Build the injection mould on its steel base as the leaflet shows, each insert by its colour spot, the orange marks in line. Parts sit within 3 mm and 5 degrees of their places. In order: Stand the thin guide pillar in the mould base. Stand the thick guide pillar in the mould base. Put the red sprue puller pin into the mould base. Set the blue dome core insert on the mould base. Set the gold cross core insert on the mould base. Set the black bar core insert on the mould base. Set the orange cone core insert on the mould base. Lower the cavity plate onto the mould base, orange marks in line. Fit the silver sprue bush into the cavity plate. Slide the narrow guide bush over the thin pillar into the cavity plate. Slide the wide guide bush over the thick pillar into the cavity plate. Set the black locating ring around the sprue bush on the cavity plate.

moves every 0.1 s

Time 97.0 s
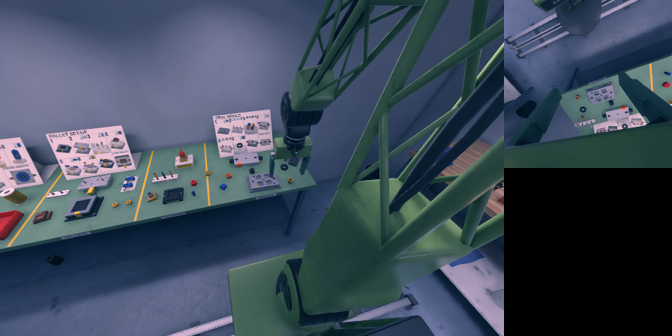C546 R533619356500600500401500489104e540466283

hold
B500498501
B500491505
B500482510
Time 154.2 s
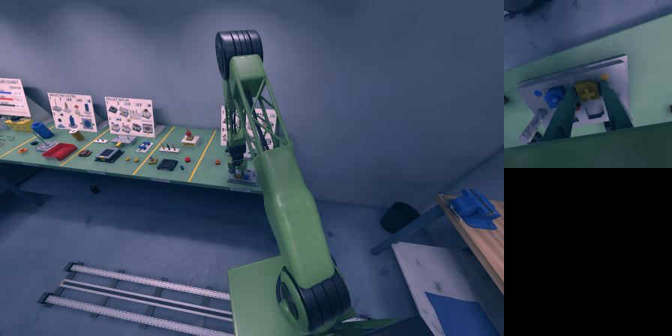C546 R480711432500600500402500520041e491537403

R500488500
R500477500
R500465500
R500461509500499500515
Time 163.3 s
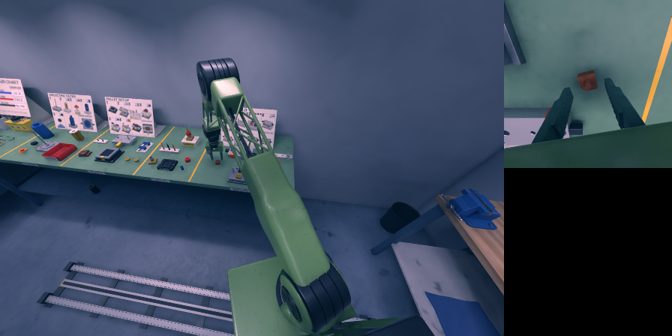C546 R440710472500600500400500498056e472555408

hold
hold
hold
R500506500
R500512500500499500500
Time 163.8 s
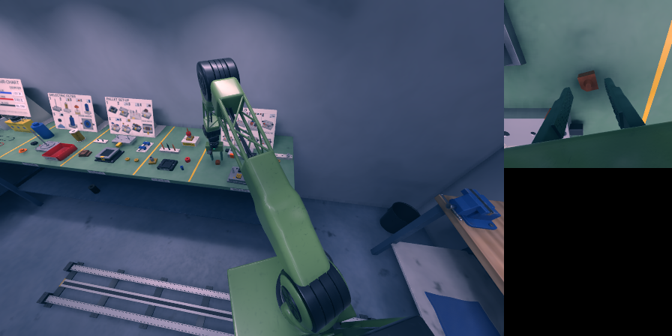C546 R440711472500600500400500498056e472556409

R500515500
R500514500
R500511500
R500508500500500500460
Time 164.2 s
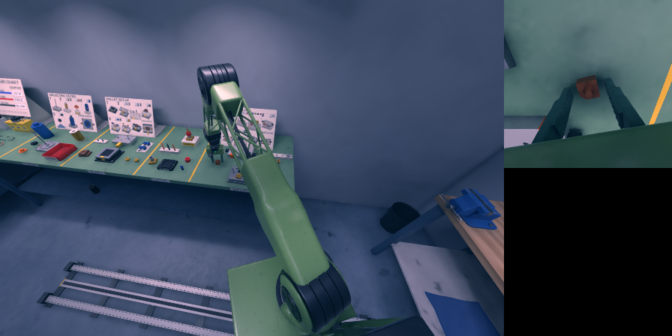C546 R440717471500600500400500497056e471560410

R500503499500500500460
R500500500500500500460
R500499500500500500460
hold
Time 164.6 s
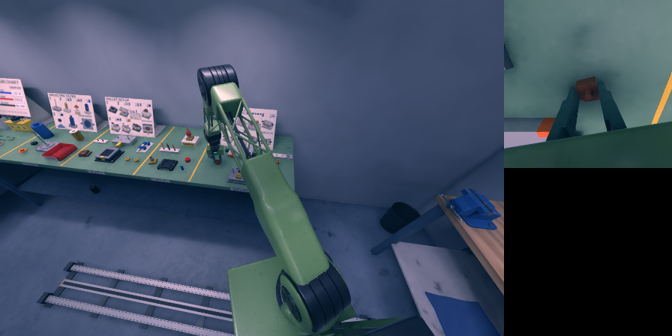C546 R440718471500600500400500497032e471561411

hold
R500498500
R500489500
R501476500
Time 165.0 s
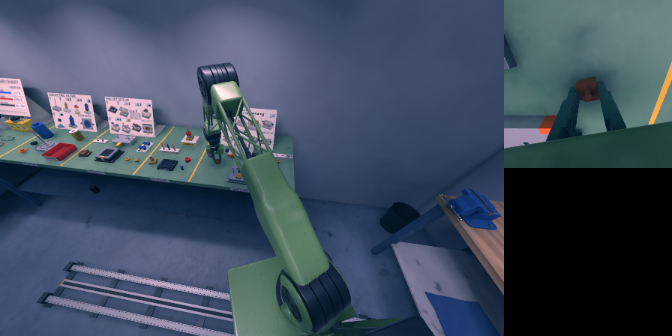C546 R441714471500600500400500497032e472559410

R505460498500501500500
R510450495
R520449489500502500500
R532456484500504500500
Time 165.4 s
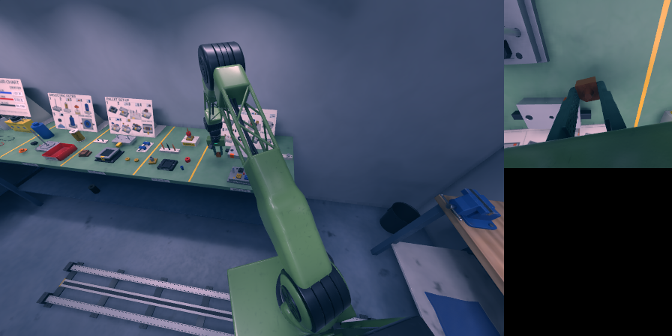C546 R447694468500600501400500500032e478544403

R543473479499505500500
R550488474499506500500
R554497473500506499500
R555498472500506499500
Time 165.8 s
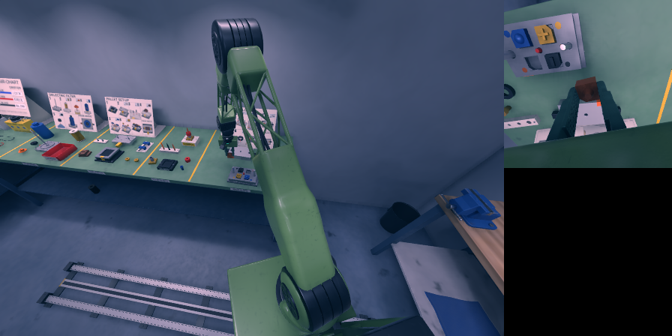C546 R469689457500600501400500509032e491530398

R554499472499506500500
R553501473499506500500
R549506475499506500500
R541511479500505499500
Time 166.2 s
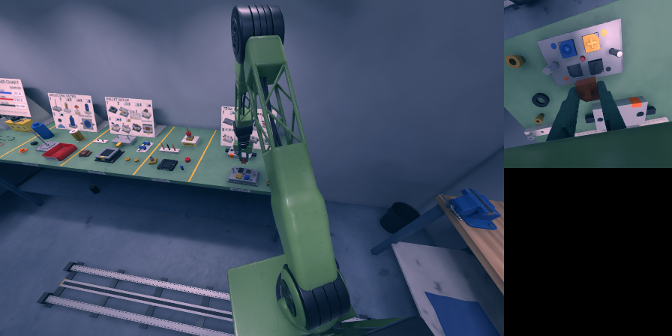C546 R489690446499600500401499517032e504523397

R526521487500503499500
R511530494
R503532499
R500528500
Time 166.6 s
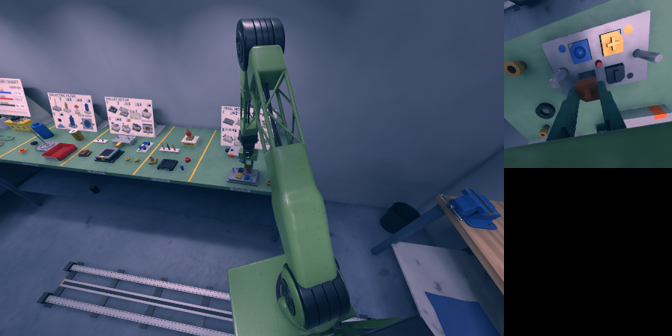C546 R496702442500600500402500519032e507530403

R500518500
R500509500
R500502500
hold
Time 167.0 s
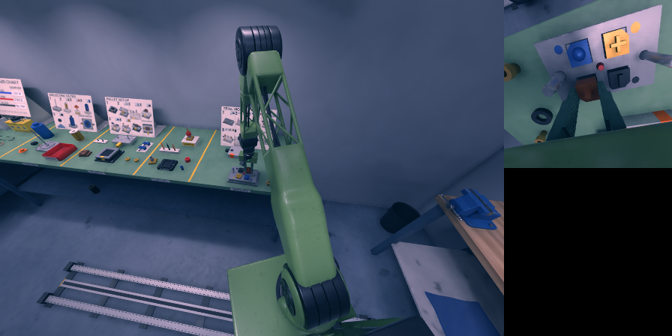C546 R496707443500600500402500519032e506534406

hold
R500500500
R499501499
R499503499
R500503499
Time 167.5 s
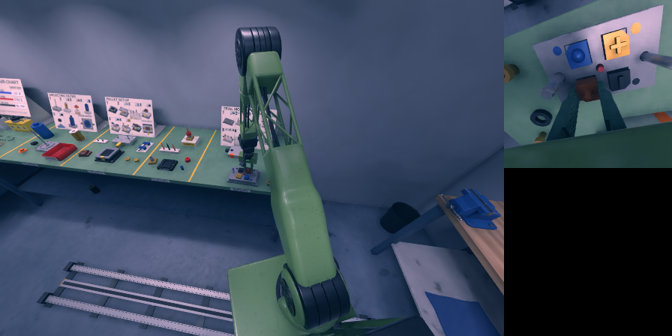C546 R496708442500600500402500519032e505535407

R501503500
R500504500
R500504500
R500503500
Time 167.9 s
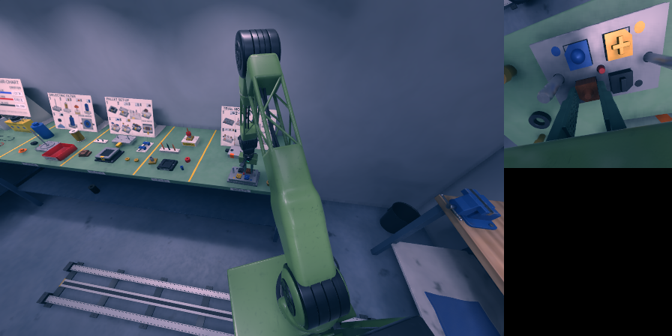C546 R496710442500600500402500519032e505537408

R500503500
R500504500
R500503500
R500502500
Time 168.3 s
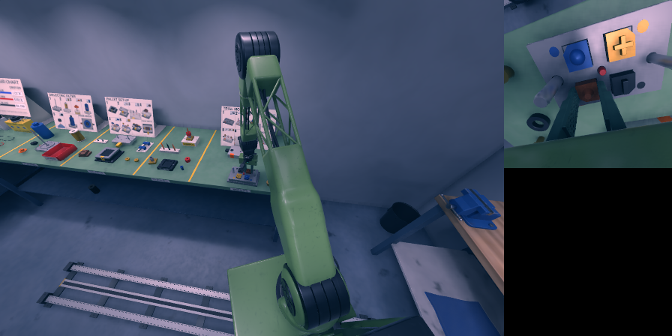C546 R496712442500600500402500519032e505538409

hold
hold
R500500500
hold
hold
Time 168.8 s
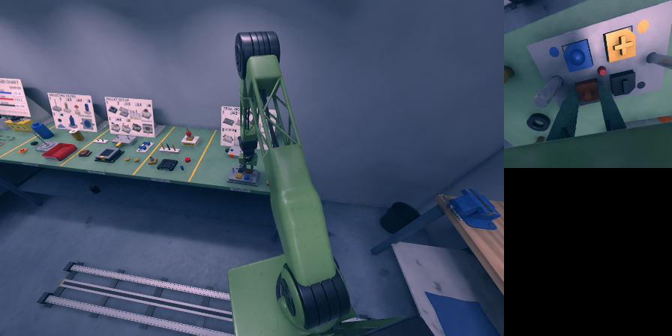C546 R496712442500600500402500519032e505538409

hold
R500499500
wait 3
R500500500500500500510
R500500500500500500508
hold
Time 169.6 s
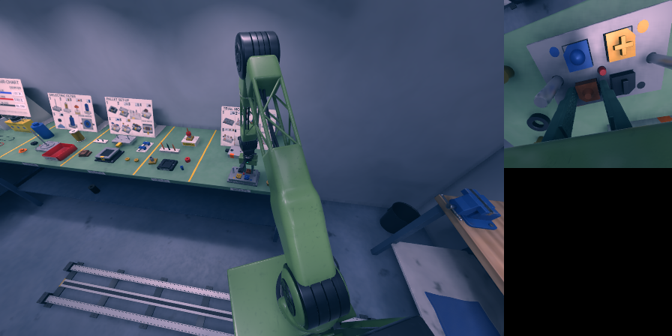C546 R496712442500600500402500519040e505538409

hold
R500498500
R500491500
R500481500
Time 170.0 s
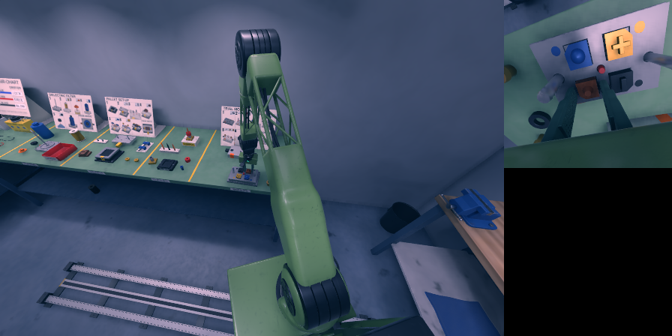C546 R496709442500600500402500519040e505537408

R500469500
R499462503500498500540
R496462512499490500540
R493468524499480500540
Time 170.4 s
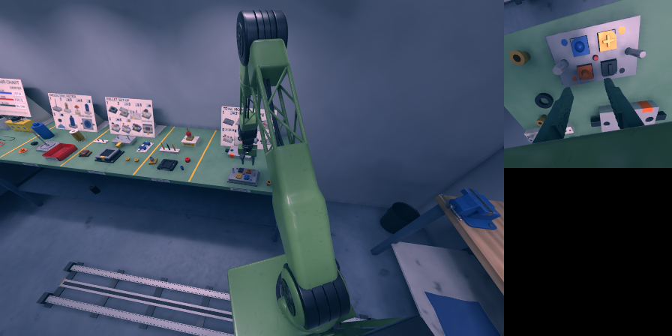C546 R495695445500600500401500513054e507526400

R490482536499471501540
R488492543499465501536
R487499547499463501500
R486501546499463501500
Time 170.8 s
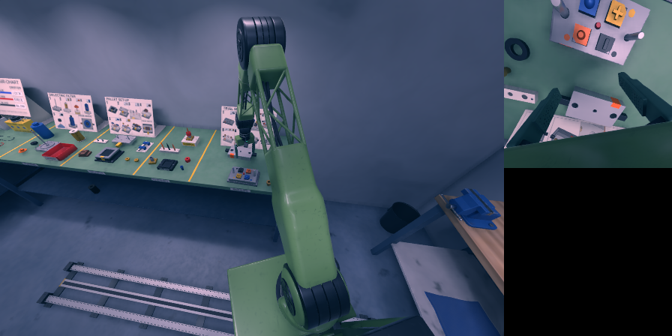C546 R490689465499600497410498457104e507529403

R487500545499463501500
R487501546500463501500
R487504546500463502500
R487510544500464502500
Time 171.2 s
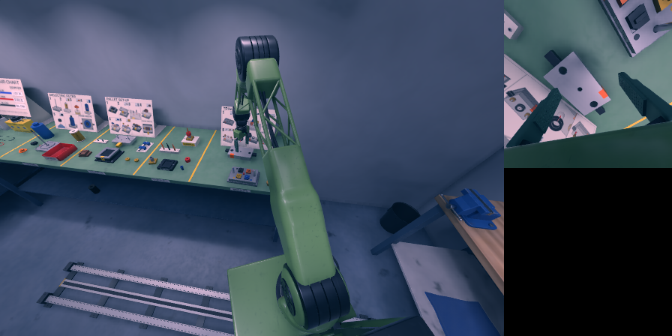C546 R484690485499600495447496415104e505541411

R489521538500469502500
R492530529500476501500
R495535517500486501500
R497533508501494501500
